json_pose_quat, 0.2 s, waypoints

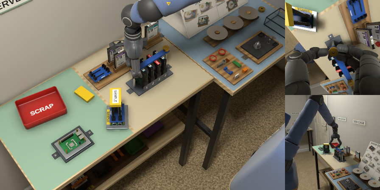R 681 216 124, 0 0 -100, 90 -44 0, 20, tips 0 -22 158, 15 20 160, -15 20 160. Camera -95 732 1170, 50 -36 -79, -58 -81 0
{"arm": {"position": [0.681, 0.216, 0.124], "rotation": [0.001, 0.849, 0.529, 0.001], "gripper": 0.020, "thumb": [0.000, -0.022, 0.158], "index": [0.015, 0.020, 0.160], "middle": [-0.015, 0.020, 0.160]}}

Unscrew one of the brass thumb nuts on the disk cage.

{"arm": {"position": [0.682, 0.217, 0.124], "rotation": [0.001, 0.949, 0.314, 0.002], "gripper": 0.024, "thumb": [0.000, -0.024, 0.158], "index": [0.015, 0.022, 0.160], "middle": [-0.015, 0.022, 0.160]}}
